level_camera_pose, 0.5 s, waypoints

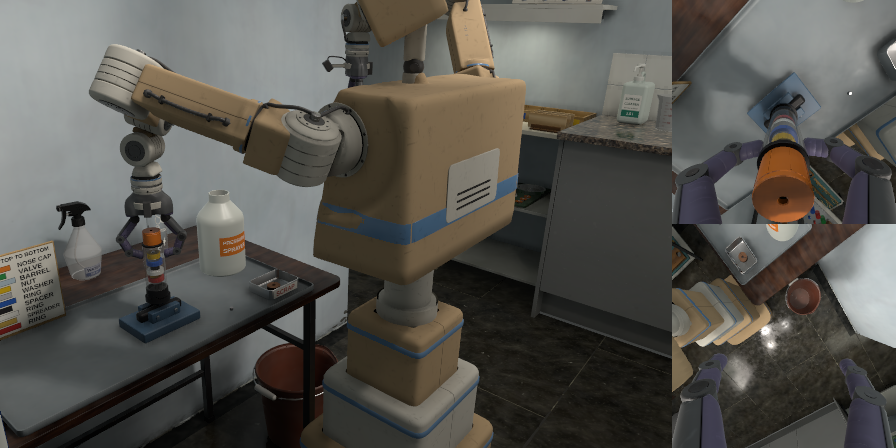R 54 244 1445, 0 100 0, -21 0 98, 126, tips 0 -74 146, 0 74 147. L -370 485 1065, 0 100 -1, 98 0 21, 37, tips 0 27 130, 0 -27 130. Base. Camera 645, 1 35 94, 100 -2 0
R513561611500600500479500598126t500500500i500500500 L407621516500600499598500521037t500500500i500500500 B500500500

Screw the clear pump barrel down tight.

L407621516500600500592500540049t500507501i500493501
